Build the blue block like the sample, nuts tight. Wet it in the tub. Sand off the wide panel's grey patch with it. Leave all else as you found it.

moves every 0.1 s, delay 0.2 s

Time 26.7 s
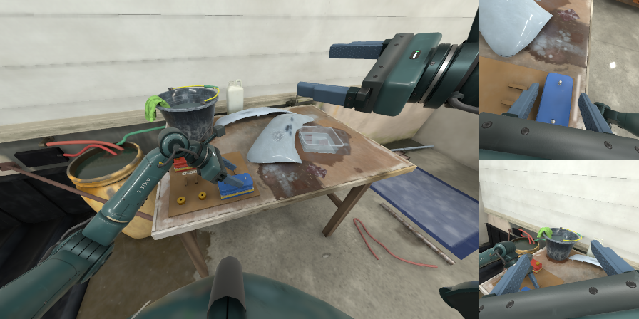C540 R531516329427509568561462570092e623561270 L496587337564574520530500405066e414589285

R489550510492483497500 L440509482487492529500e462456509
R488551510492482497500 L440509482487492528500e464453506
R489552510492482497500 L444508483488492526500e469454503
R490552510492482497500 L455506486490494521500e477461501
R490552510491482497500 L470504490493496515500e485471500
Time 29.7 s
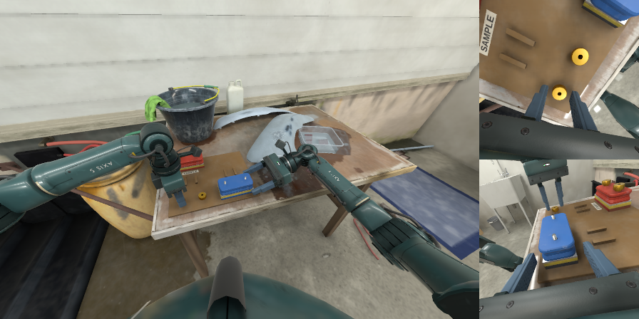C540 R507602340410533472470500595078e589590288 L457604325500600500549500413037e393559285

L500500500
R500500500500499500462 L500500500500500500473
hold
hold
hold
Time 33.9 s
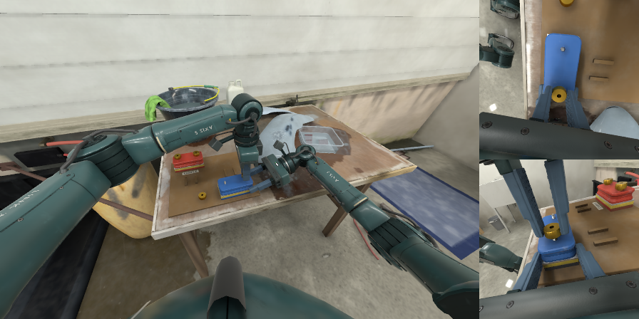C540 R504603341410533472470500595055e586590288 L504592340500600500486500599023e436549309

L500502500500543500500
L500501500500554500500
L500501500501557499500
L500501500501557499500
L500501500501556500500
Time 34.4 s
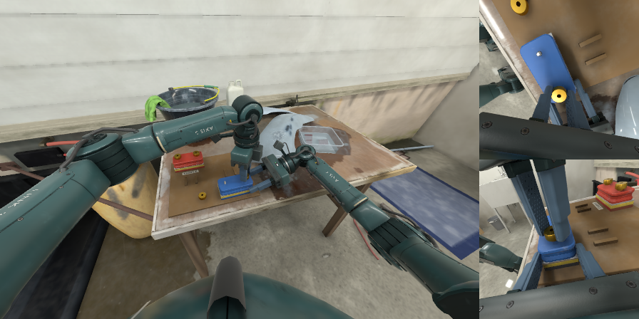C540 R504603341410533472470500596055e586590288 L504593340500600500556500583023e436547309

L500501500501557500500
L500501500501557499500
L499501500500556499500
L499501500500556499500
L500501500501556499500
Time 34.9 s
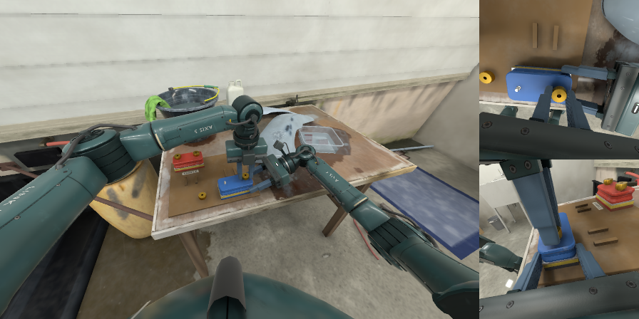C540 R507602340410533471469500595055e589590289 L507593339500600500600500495023e439545308

L500501500501557499500
L499501500501557499500
L499501500501557500500
L499501500500556500500
L499501500500556500500
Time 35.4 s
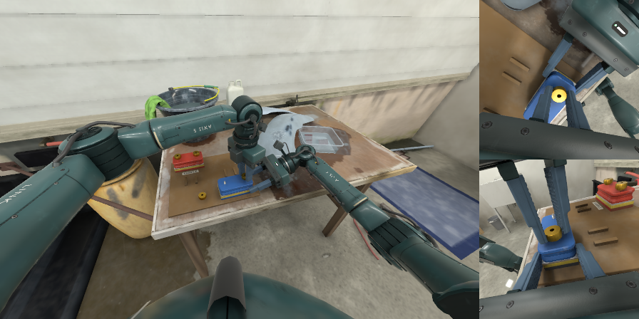C540 R507602340410533471469500595055e589590289 L507593339500600500546500411023e438544308

L499501500501556500500
L499501500501556500500
L499501501501557500500
L500501501501557500500
L500501501501556499500
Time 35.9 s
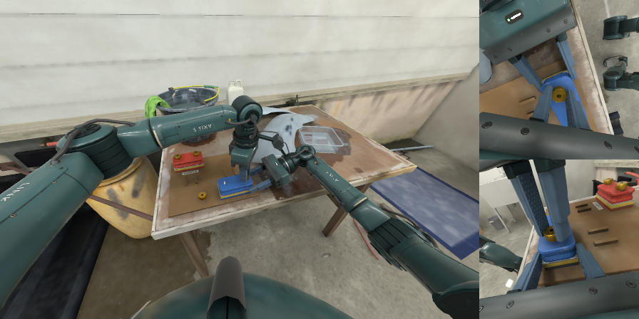C540 R507602340410533471469500595055e589590289 L507593339500600500447500415023e438543308

L500501501501556499500
L500501501501557499500
L500501501501556500500
L500501501501557499500
L500501501501557499500
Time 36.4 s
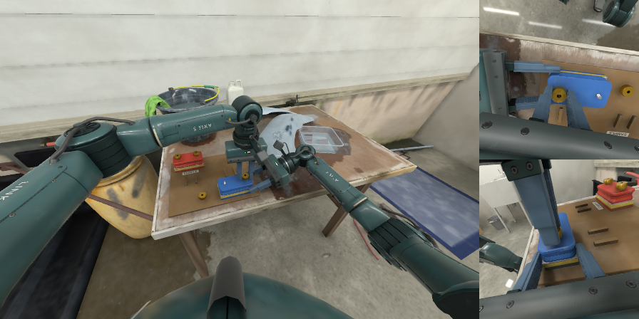C540 R504603341410533472470500595055e586590289 L504593340500600499400500503023e435542309

L500501501501556499500
L500501501501552499500
L500501501501533499500
L500501501501512500500
L500501501500502500500
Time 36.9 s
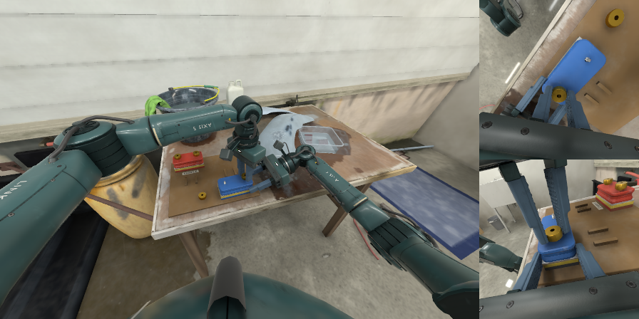C540 R504603341410533472470500596055e586590288 L504593340500600500441500581023e435542309

hold
hold
L500501500501500500511
hold
hold
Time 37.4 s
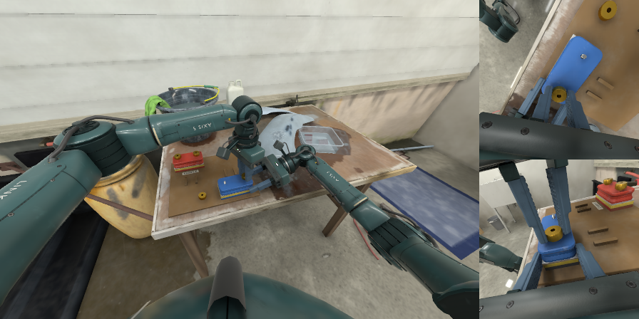C540 R504603341410533472470500596055e586590288 L504593340500600500443500582028e435542309

L501500500
L501500500499496500500
L500499499499477500500
L500498498500456500500
L500498499500445500500
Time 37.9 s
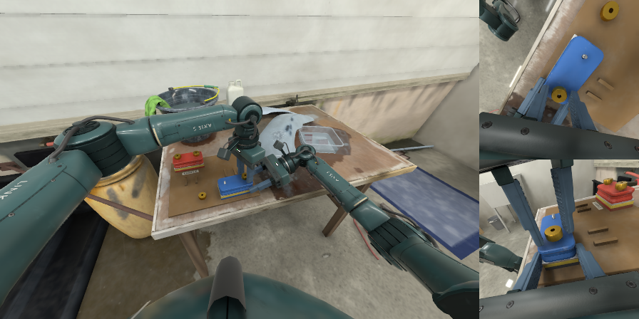C540 R504603341410533472470500595055e586590288 L504593340500600500432500573034e435542309

L500499500499444500500
L500500500499444500500
L500501500499443501500
L500500500499443501500
L500500500499444500500e501506500
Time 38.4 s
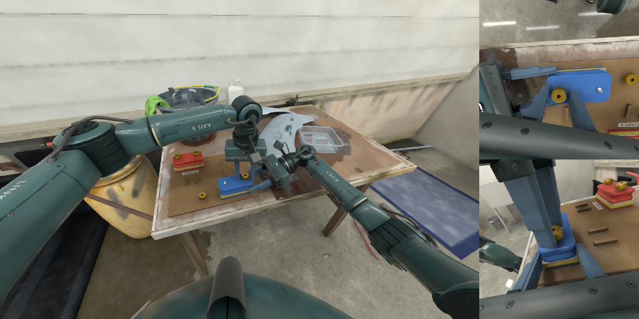C540 R504603341410533472470500595055e586590288 L504593340500600500402500480034e435542309

L500500500500444500500
L500500500500444500500
L500500500499443500500
L500500500499443500500
L500500500499444501500
